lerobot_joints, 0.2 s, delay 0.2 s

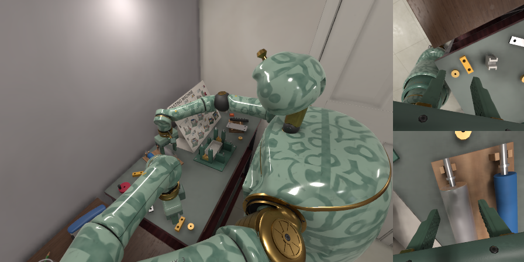R joints 93 17 -91 67 -127 102 -144, 597 -102 855, -1 0 -100, 30 95 0, 62. L joints 129 53 -116 139 126 -91 157, 352 203 950, -1 0 -100, 77 -64 0, 41. Torso joints 260. Base. Camera 125 425 1514, 40 -69 -61, -88 -48 -3
{"right_j1.pos": 93.3, "right_j2.pos": 17.0, "right_j3.pos": -91.0, "right_j4.pos": 67.1, "right_j5.pos": -126.7, "right_j6.pos": 101.5, "right_j7.pos": -143.7, "right_grip.pos": 56, "left_j1.pos": 128.7, "left_j2.pos": 53.0, "left_j3.pos": -115.6, "left_j4.pos": 138.6, "left_j5.pos": 126.0, "left_j6.pos": -90.6, "left_j7.pos": 157.5, "left_grip.pos": 37, "t1.pos": 259.5, "forward.pos": 0.0, "left.pos": 0.0, "turn_left.pos": 0.0}

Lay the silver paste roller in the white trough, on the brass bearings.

{"right_j1.pos": 91.7, "right_j2.pos": 16.7, "right_j3.pos": -91.2, "right_j4.pos": 66.3, "right_j5.pos": -127.1, "right_j6.pos": 99.7, "right_j7.pos": -143.2, "right_grip.pos": 56, "left_j1.pos": 128.7, "left_j2.pos": 53.0, "left_j3.pos": -115.6, "left_j4.pos": 138.6, "left_j5.pos": 126.0, "left_j6.pos": -90.6, "left_j7.pos": 157.5, "left_grip.pos": 37, "t1.pos": 259.6, "forward.pos": 0.0, "left.pos": 0.0, "turn_left.pos": 0.0}
